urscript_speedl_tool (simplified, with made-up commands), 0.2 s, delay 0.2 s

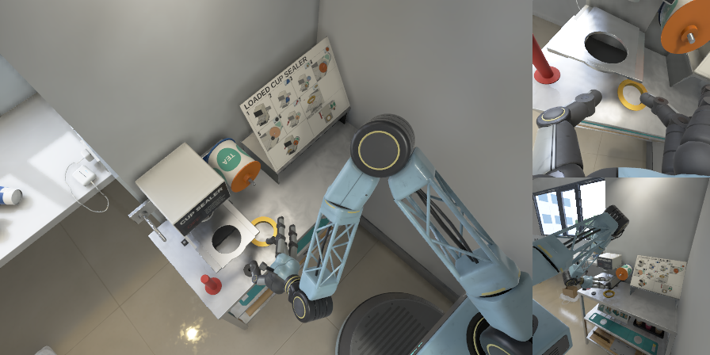R -89 1145 296, -51 58 64, 60 -29 75, 65, tips 0 -45 176, 30 125 156, 0 43 178, -30 124 157. Base. Camera 1281, -6 89 45, 100 7 0

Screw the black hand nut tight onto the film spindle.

speedl(in_tool([-0.043, -0.095, 0.033, -0.08, -0.37, 0.59]), a=5)
rq_move(147)
set_thumb([0.000, 0.000, 0.000])
set_index([0.000, 0.000, 0.000])
set_middle([0.000, 0.000, 0.000])
set_ring([0.000, 0.000, 0.000])
set_base([0.000, 0.000, 0.00])
